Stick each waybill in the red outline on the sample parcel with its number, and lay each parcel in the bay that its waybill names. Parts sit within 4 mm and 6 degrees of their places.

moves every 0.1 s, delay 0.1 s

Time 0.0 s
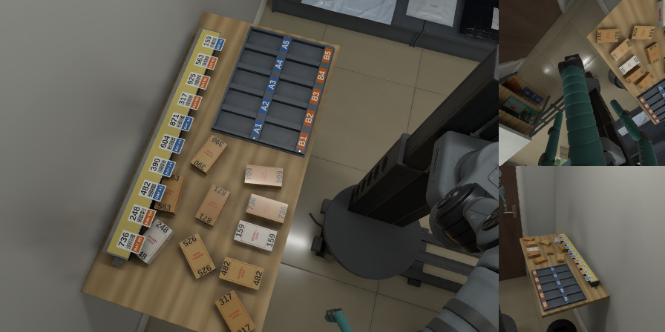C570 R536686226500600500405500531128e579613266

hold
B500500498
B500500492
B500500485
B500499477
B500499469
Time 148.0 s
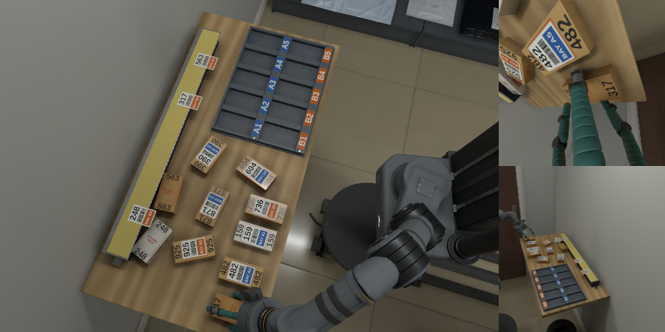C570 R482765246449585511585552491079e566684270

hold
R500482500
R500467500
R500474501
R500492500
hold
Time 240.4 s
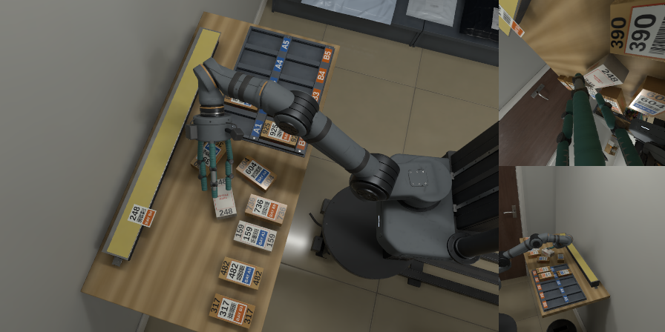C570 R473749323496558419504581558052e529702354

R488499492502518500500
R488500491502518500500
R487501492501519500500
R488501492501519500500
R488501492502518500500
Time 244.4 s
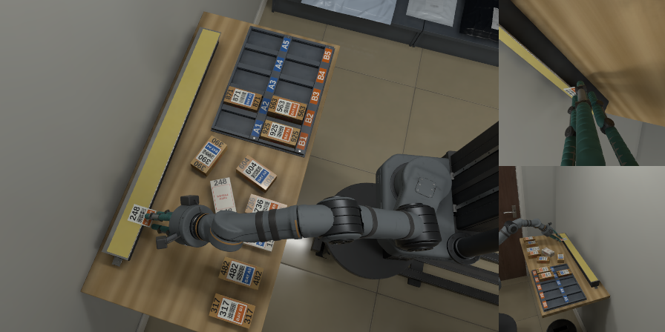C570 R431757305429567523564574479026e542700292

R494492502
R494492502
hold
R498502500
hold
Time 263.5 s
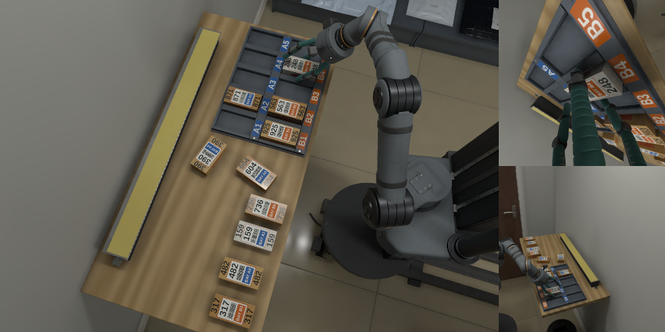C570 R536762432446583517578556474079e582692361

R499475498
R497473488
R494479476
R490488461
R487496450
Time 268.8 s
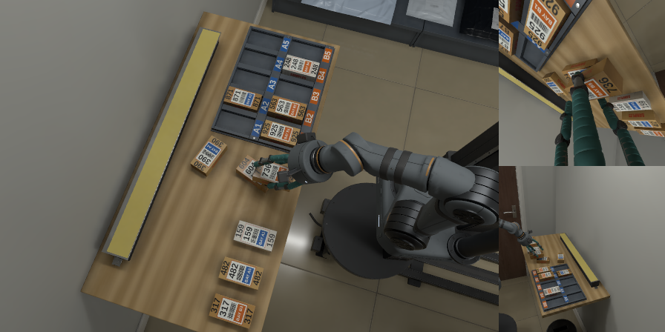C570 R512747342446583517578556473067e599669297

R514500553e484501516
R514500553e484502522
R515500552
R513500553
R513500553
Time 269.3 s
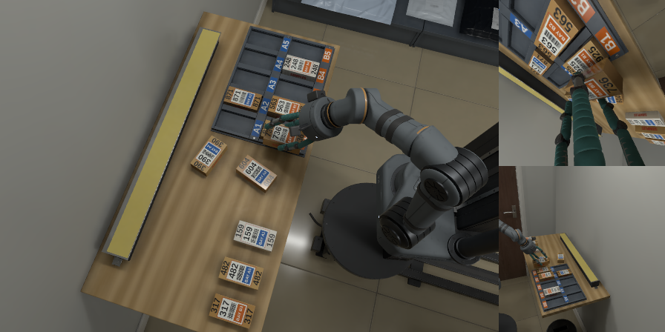C570 R520747370446583517578556473067e590670309

R514499552
R514500553
R513501553
R514500553
R514499552501500500500
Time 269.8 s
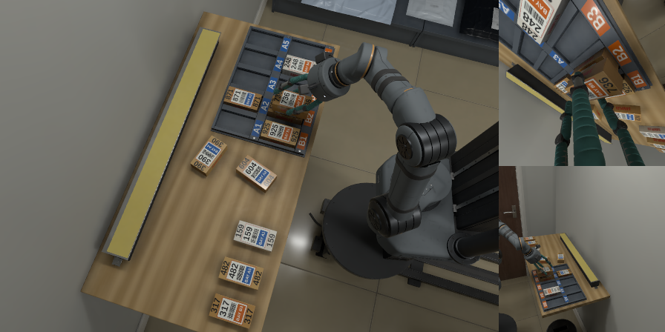C570 R527747398447583517579556474067e582673330

R514499552
R513500553e496515546
R513500553
R513500552
R513499553
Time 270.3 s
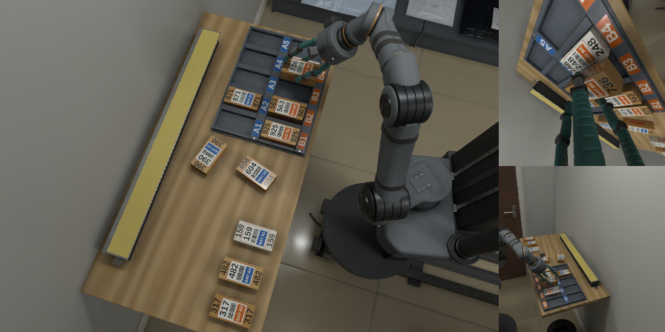C570 R535746426447583517579556474067e580681355

R513500553
R514501551
R511507543
R508514533
R504519519501500501500
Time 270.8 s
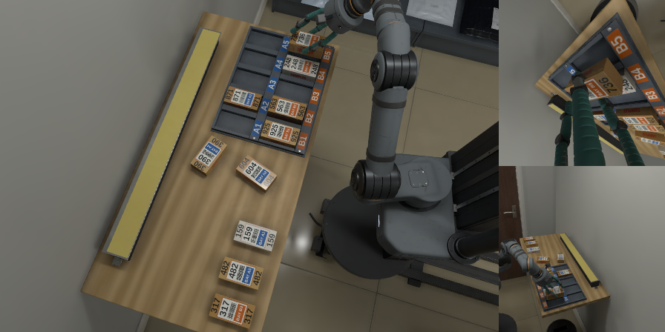C570 R541750450447583516579556474067e581689379

R502520508
R501513501
R500504499
hold
hold
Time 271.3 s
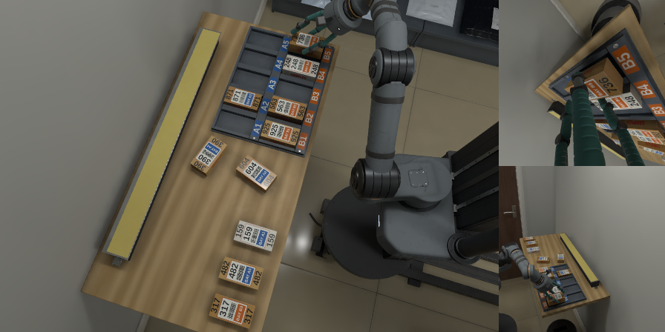C570 R542755452446582517578557475067e581692381

R500500500
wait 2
R500505499
R501509499
R501510499
R500509500
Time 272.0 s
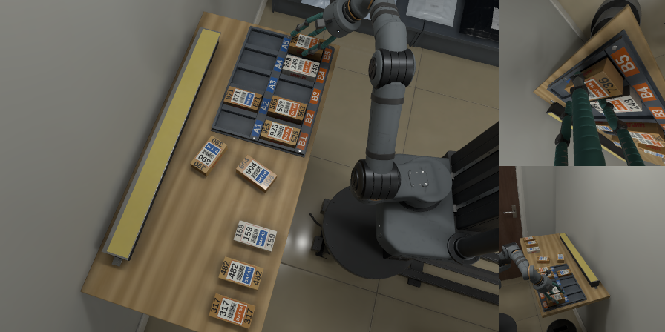C570 R542758452446583517578557474067e581692380

R500507500
R500505500
hold
R500502500
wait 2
R500502500500500500512
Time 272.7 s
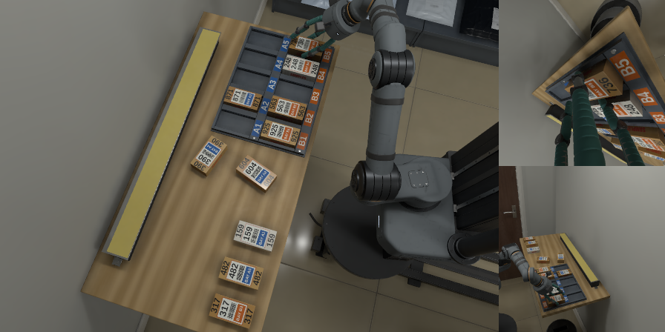C570 R542760452446582517578557474067e581693381

hold
hold
hold
hold
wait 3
R500487500
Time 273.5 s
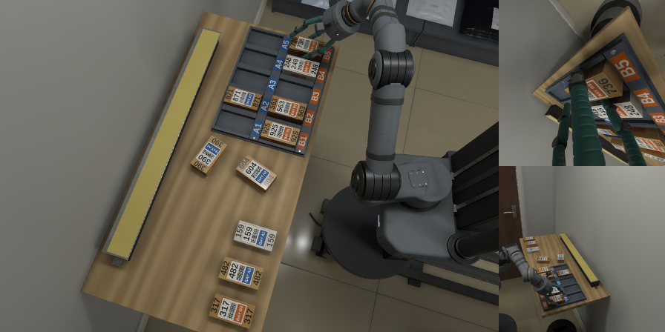C570 R542761452446582517578557474079e581693381

R500476498e500495497
R497474489
R493482476
R489490462
R487497452
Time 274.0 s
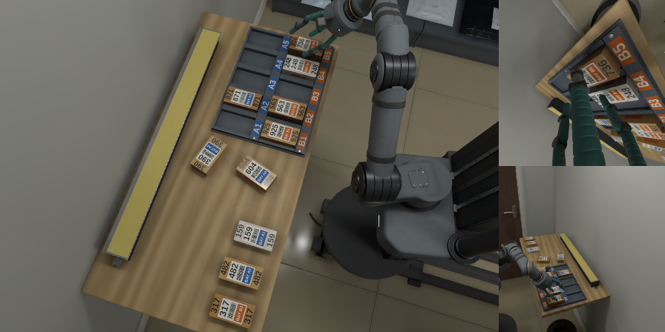C570 R540751445446582518578557474079e581688371

R485500447
R486501447
R486501448
R486500448
R485500447
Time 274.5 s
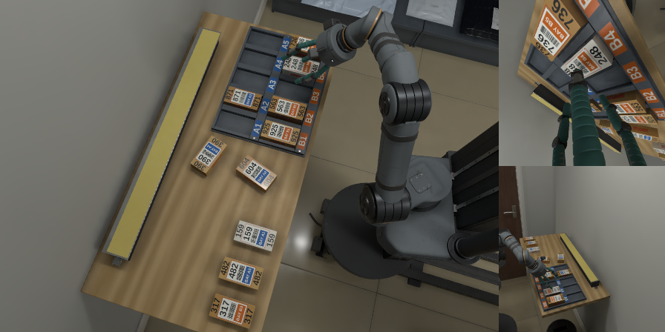C570 R532751418446582518578557475079e581678344

R485501447
R486501448
R486501448
R485500448
R485500447
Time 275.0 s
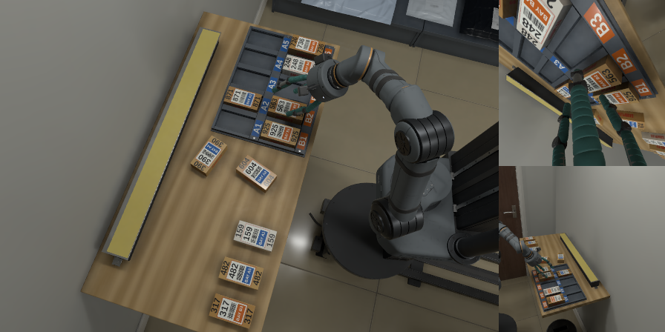C570 R524751390446582518578557474079e585672321

R485501447
R485501448
R485500448
R486500448
R486501448
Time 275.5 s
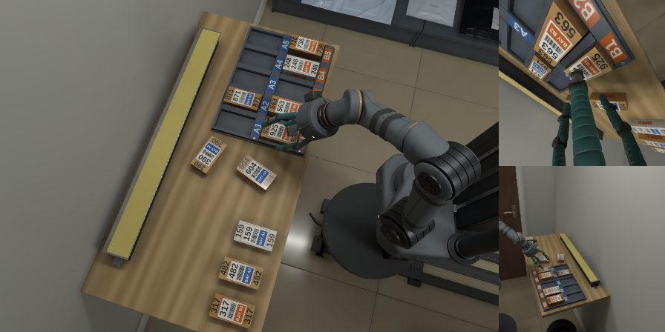C570 R516751361446582518578557475079e592669304

R485501447499499500500
R485500447
R485500448
R486500448
R486500447
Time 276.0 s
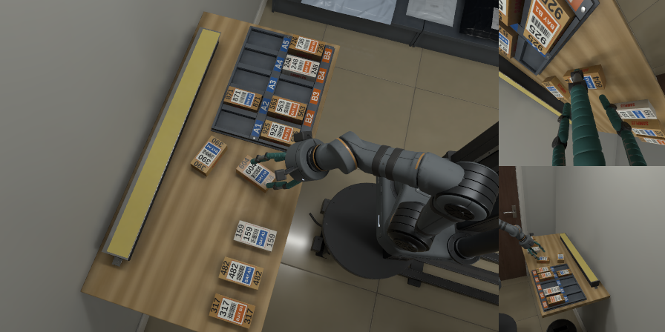C570 R508752334446583517579556475079e598669297

R485500447
R485501448
R485502448
R486502450
R489504460
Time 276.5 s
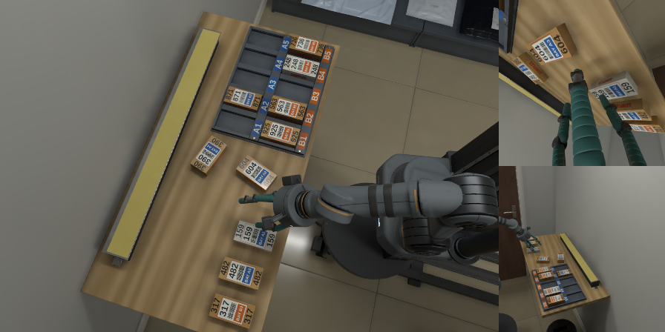C570 R500752306447583517579556475079e594671292

R492506472
R496505486
R499502495
hold
hold
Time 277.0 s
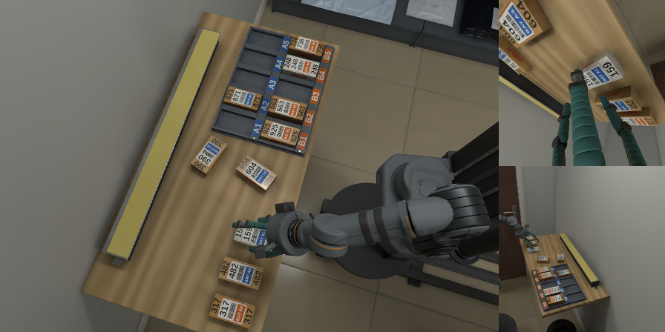C570 R497754295446583517579556475079e592672289

hold
hold
hold
R500500501
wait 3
R500509500
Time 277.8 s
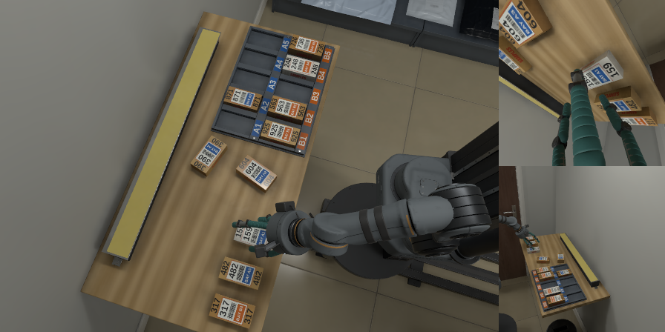C570 R497754295446583517579556475079e592672289

R500517501
R501520501
R501517500
R501511499
R500504500
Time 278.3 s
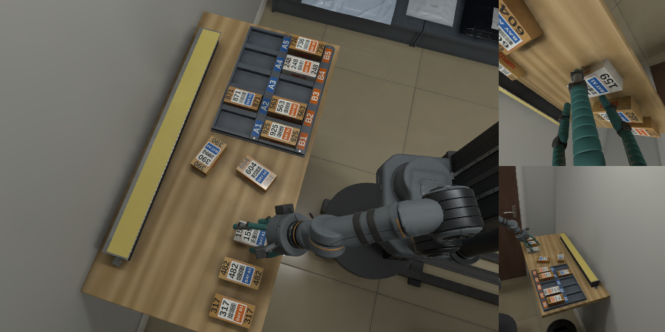C570 R498763296446583517579556475079e589673289

hold
hold
R500500500500500499485
hold
hold
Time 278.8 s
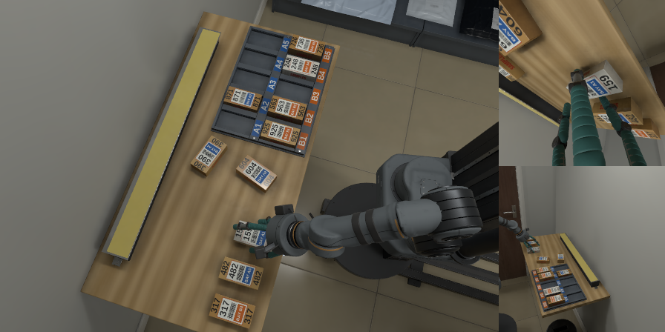C570 R498763296447583517579556475075e589673289

hold
hold
hold
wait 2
R500485501
R499471506
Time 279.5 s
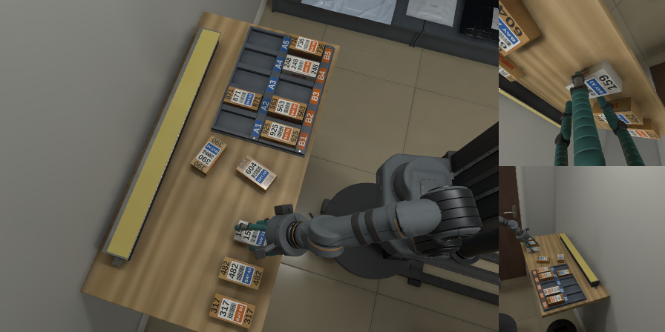C570 R498762296447583517579555475067e589673289

R496471522
R493482539
R490492550
R490496553e491502514
R491498553e488502515
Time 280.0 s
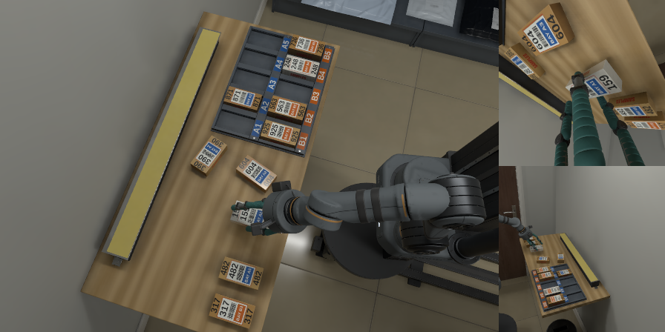C570 R495752313447583517579555474067e589671296

R493498552501500501500
R491499554
R491499554500500500507
R491498553
R491499553
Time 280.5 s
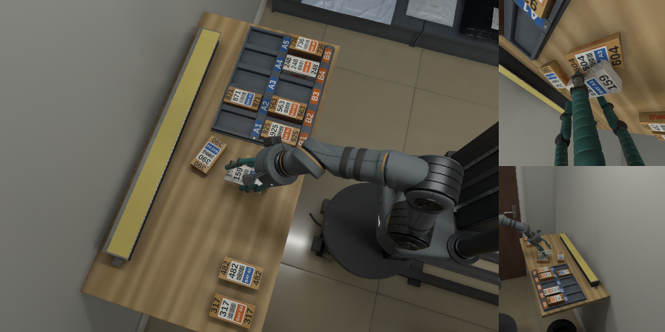C570 R490751341447583516579556474067e580672307

R491499553
R491498553501500501500
R491498552
R491499551
R491503548
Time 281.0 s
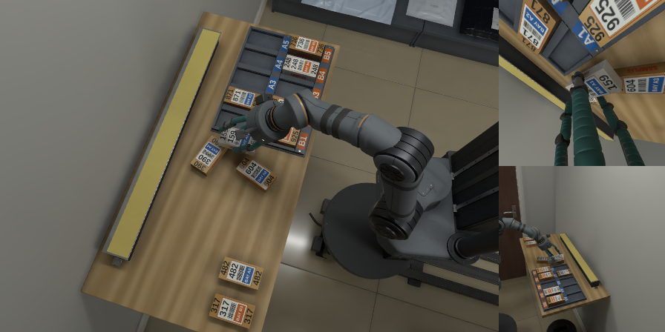C570 R486750370446583517579556475067e568674323

R493508541
R496514527
R498517512
R500512503
R500505500
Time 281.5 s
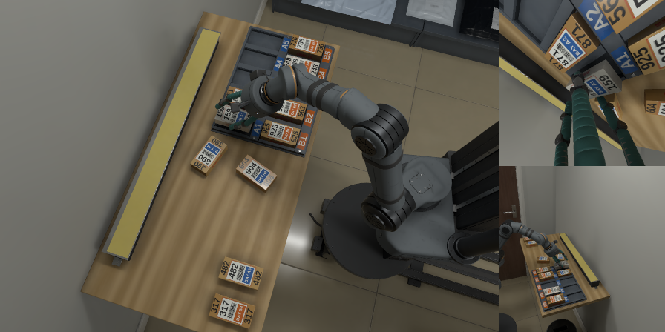C570 R483757385446583517579556475067e563678333

hold
hold
hold
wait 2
R500499499
hold
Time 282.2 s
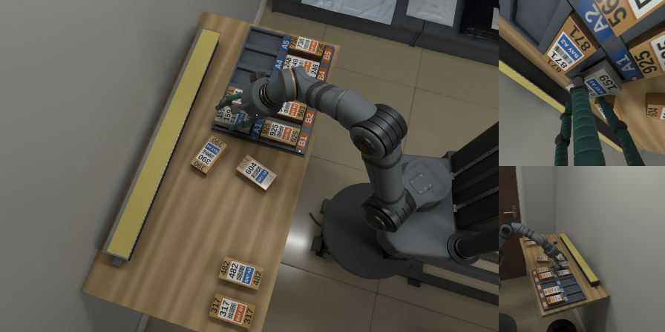C570 R483757385446582517578557475067e563678333

hold
hold
R500504500
R501508500
R501509500500499500500
R501509500
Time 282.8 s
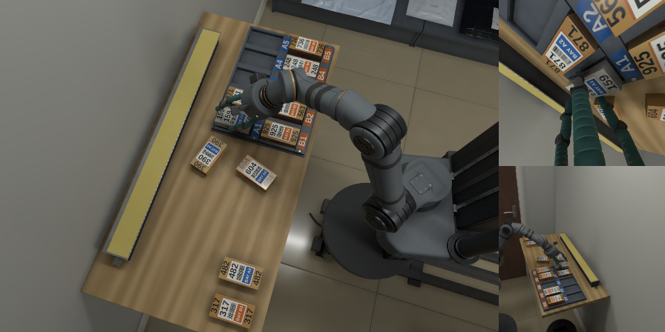C570 R483759385446582517579557475067e562678333

R500507500
R500505500
hold
R500501500
hold
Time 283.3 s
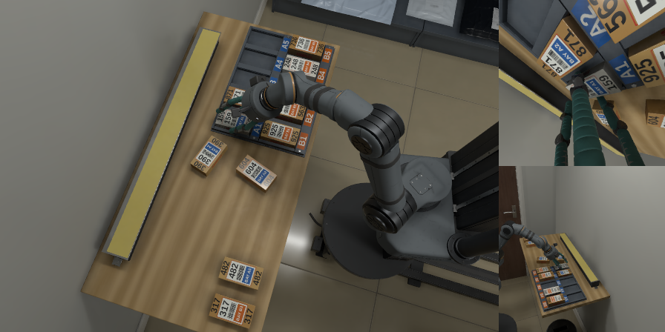C570 R483762385446582516579557475067e562679334

hold
R500501500500500500512
hold
hold
hold
hold
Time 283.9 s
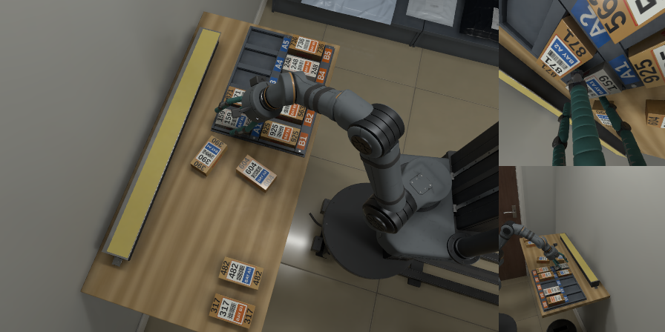C570 R483762385446582517579557475079e562679334

hold
R500488500
R500477499500499500500
R497477495500494500500
R494487491500488500500
R491495487500484500500
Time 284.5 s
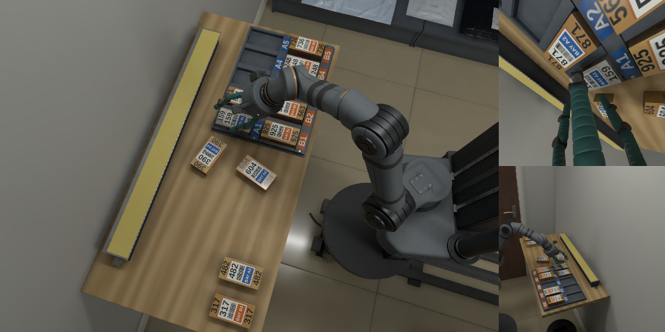C570 R483754383445582513580557480079e563677333

R490498484500483500500e494506506
R490499483500483500500
R490499483500483500500
R490500485499483500500
R490500485499482500500
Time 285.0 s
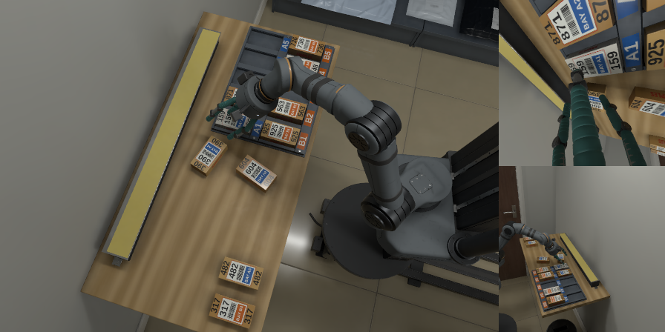C570 R477753375444583496583556506079e559680338

R491500485500482500500
R491500484500482500500
R491500484500482501500
R491500484499483501500
R491500483499483500500
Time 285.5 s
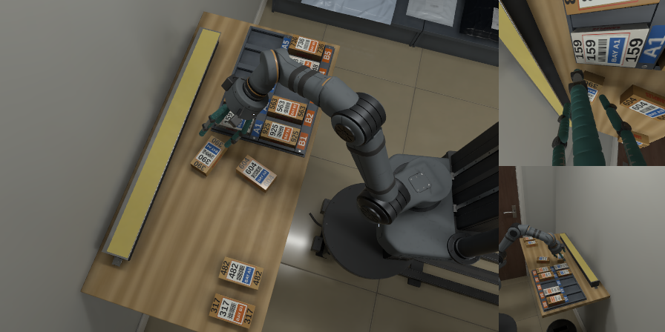C570 R473753367448583480577556531079e554682343

R489500482500483500500
R488501481500483500500
R489501481500483500500
R491501484500483500500
R493502486499483500500
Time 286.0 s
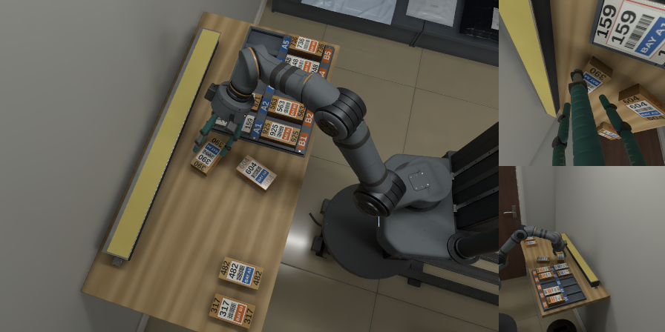C570 R467753357458583463562556555079e543687349

R494504489499483500500
R496505492500485501500
R498503496500491501500
hold
hold
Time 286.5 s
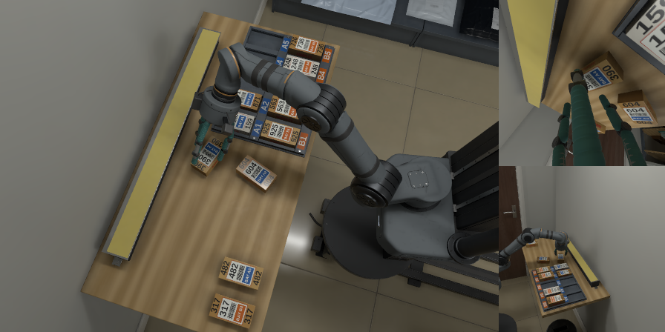C570 R464755353468583454547556569079e537691354

hold
hold
R500508500
R500516500
R500519500
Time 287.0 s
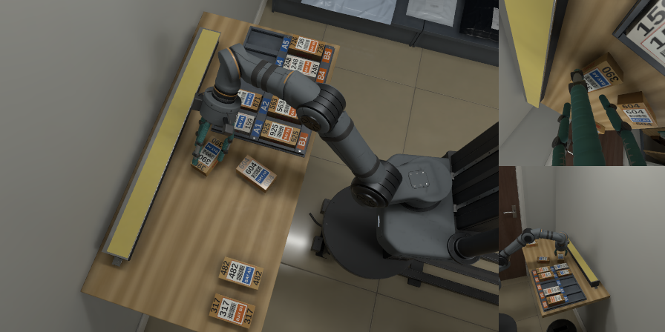C570 R465758352468583454547556568079e537692354

R500516500
R500509500
R501503500
hold
hold
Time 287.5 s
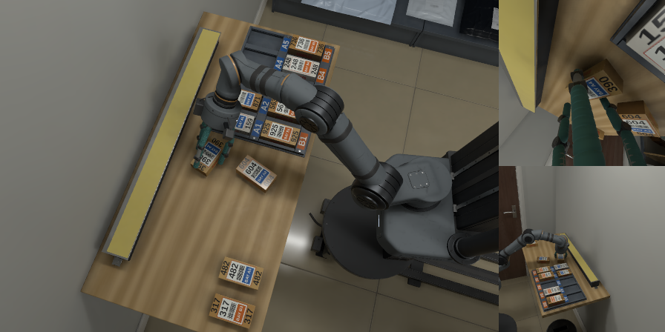C570 R465763352468583454547556568079e537693354

R499500500500500500486
hold
R500500500
hold
hold
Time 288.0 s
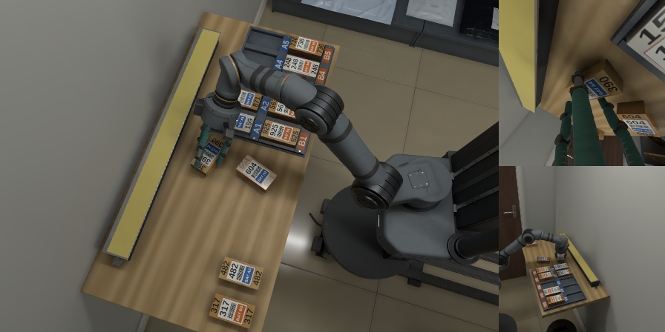C570 R465763352468583454547556568068e537693354

hold
R500483501
R501468504500501500500
R507468518500507500500
R513478532500513500500
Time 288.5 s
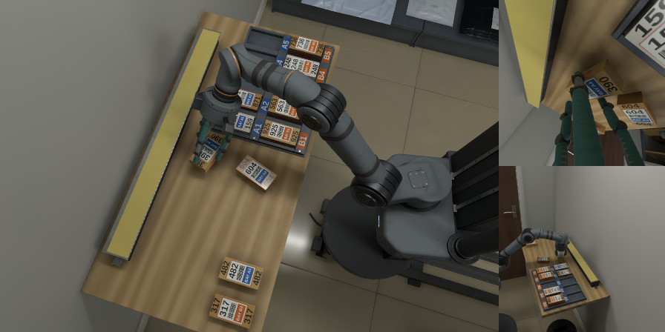C570 R466753355466583456550556566067e539690355

R517488543499517500500
R518496546499519500500
R518500548500519500500e518497508
R518500547500519500500
R519500547500519499500
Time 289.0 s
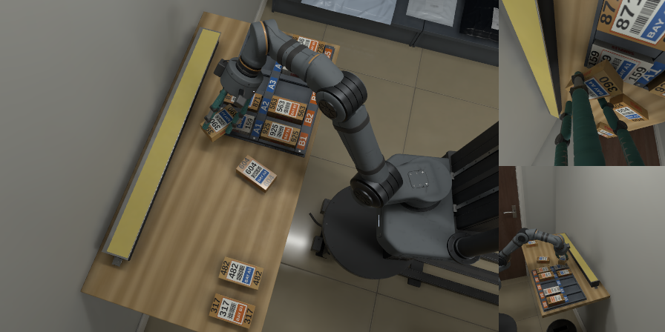C570 R475750379453582469569557545067e550686359

R519500548501519499500
R519500548501519500500
R518500547500519500500
R519500548500520500500
R519500549500520500500
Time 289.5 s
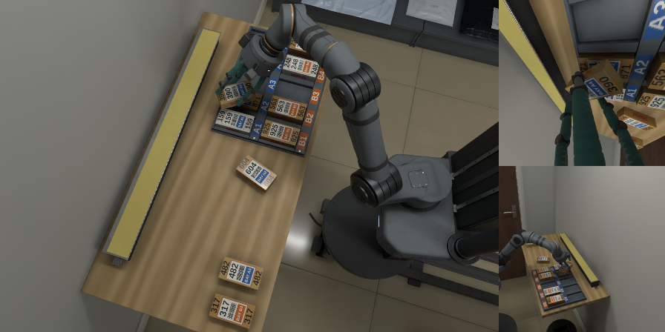C570 R485750405445583487581556518067e557685365

R519499548501519500500
R519499548501519500500
R519500548501519500500
R519500547500519500500
R519503545500519500500
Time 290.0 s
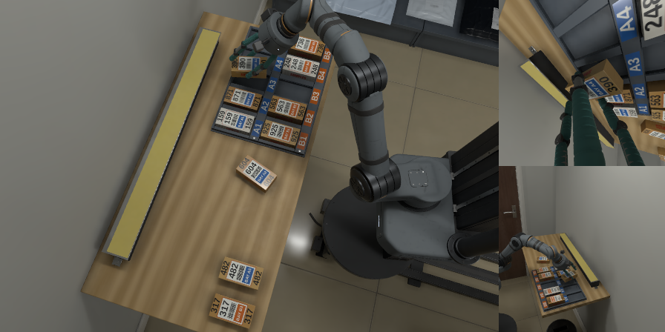C570 R496750431444583507582556489067e562686372

R517508541501517500500
R511515527501512500500
R505519513
R501514504
hold
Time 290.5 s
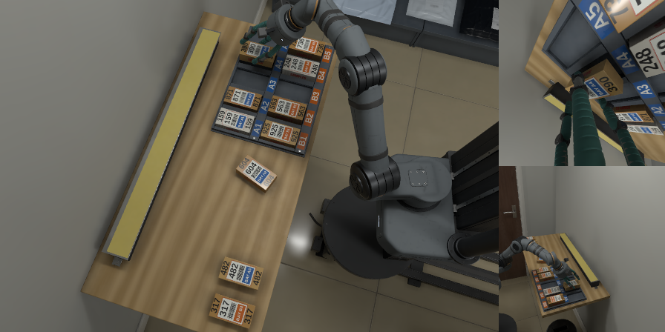C570 R501757444446583517579556475067e562689376

hold
hold
hold
hold
R500504499500501500500e499504498
R500508499
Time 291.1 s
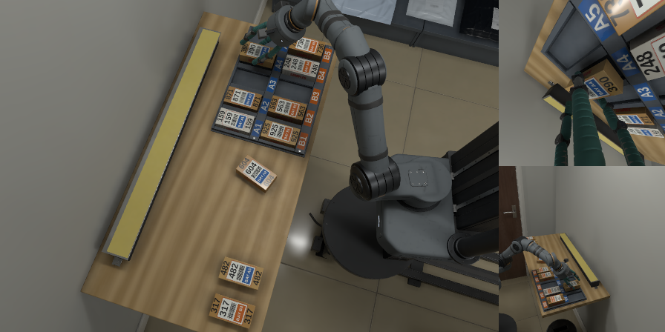C570 R501757444446583517579556475067e562690376

R500510499
R500510500
R500508500
R500505500
R500502500
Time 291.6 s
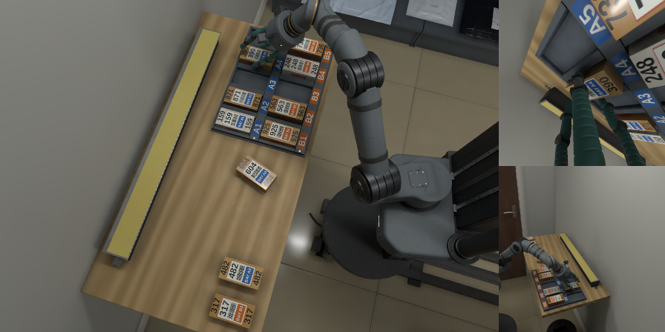C570 R501762443446582518578557474068e562692376

hold
hold
R500501500500500500512
hold
hold
hold
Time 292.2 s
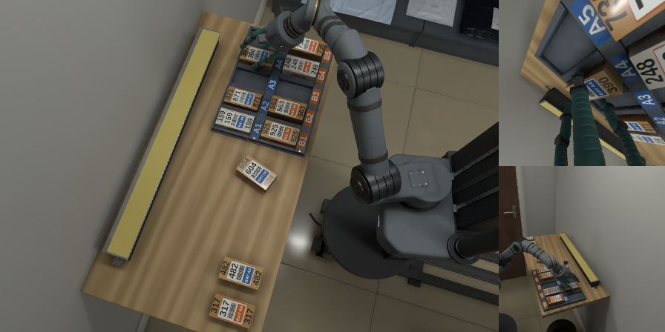C570 R501762443446582518578557474075e562692376

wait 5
R500501500
hold
hold
R500489500
R500477498
R500475489500501500500
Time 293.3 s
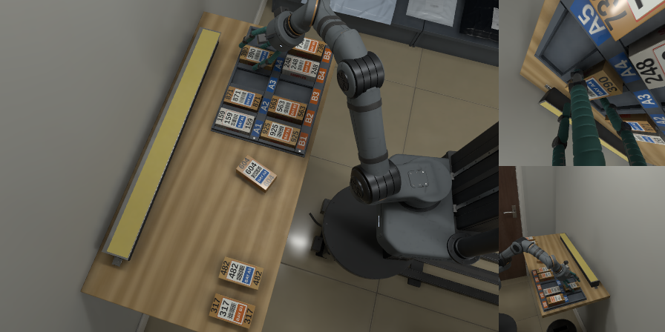C570 R501759443446582518578557474080e562690375

R500482476500502500500
R499490461500503500500
R499496451500505500500
R499500447500505499500
R499500447500505499500
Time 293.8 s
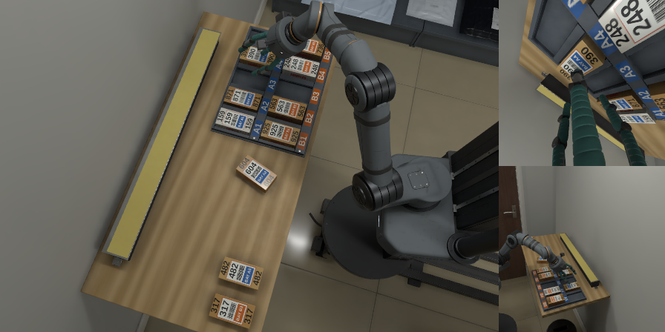C570 R501752425447582521576557470079e565681354

R500500448499505499500
R500500448499505499500
R499500448500505499500
R499500447500505499500
R499500447499505499500
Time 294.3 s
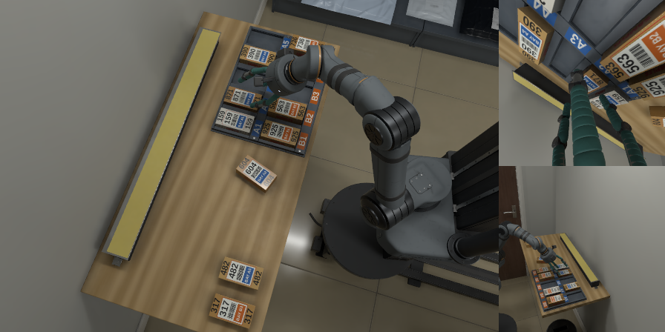C570 R500752397449582526573557463079e571674329

R500500448499505499500
R499500448499505499500
R499500447499505500500
R499500447499505500500
R499500448500505500500
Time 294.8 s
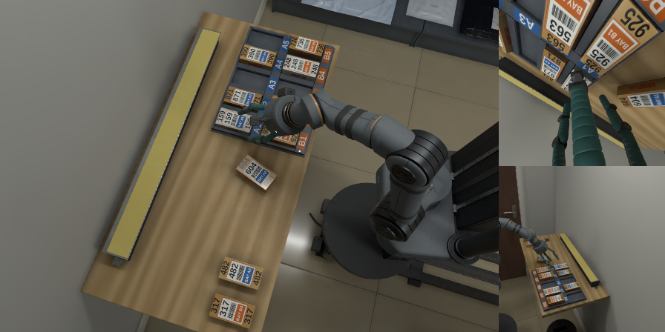C570 R500752369452582530569557456080e580671311

R499501449500506499500
R499504451499505499500
R499508463499504500500
R500512476499503500500
R500509489
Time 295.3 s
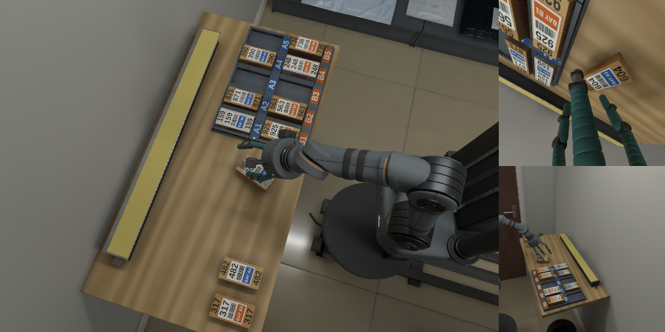C570 R499754345455583534566556450080e584671301

R500504496
hold
R500500500500500500500
hold
hold
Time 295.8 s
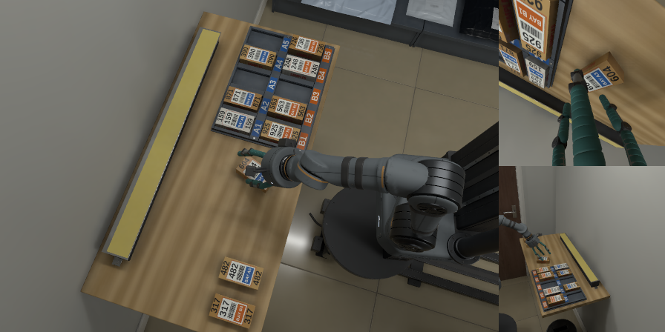C570 R499756343455583534566556450080e584672301

R500507500
R500514500
R500517500
R500514499
R500508499
